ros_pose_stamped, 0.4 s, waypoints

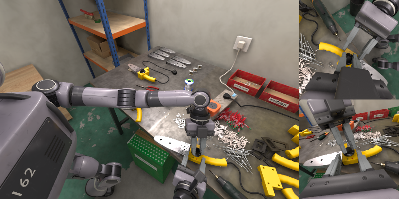R 591 81 797, 40 85 -33, 90 -43 -1, 50. L 606 109 813, -3 -50 -87, -100 3 1, 21. Camera 466 -133 1341, -7 71 -70, 100 1 -8
right_pose: {position: {x: 0.5912, y: 0.0812, z: 0.7965}, orientation: {x: -0.691, y: -0.432, z: -0.487, w: 0.314}}
right_gripper: {position: 0.0495}
left_pose: {position: {x: 0.6058, y: 0.1087, z: 0.8129}, orientation: {x: 0.673, y: -0.693, z: 0.175, w: 0.189}}
left_gripper: {position: 0.0207}

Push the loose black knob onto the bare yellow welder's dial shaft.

right_pose: {position: {x: 0.5913, y: 0.0812, z: 0.7967}, orientation: {x: -0.690, y: -0.439, z: -0.484, w: 0.311}}
right_gripper: {position: 0.0394}
left_pose: {position: {x: 0.6057, y: 0.1087, z: 0.7969}, orientation: {x: 0.673, y: -0.693, z: 0.175, w: 0.189}}
left_gripper: {position: 0.0001}
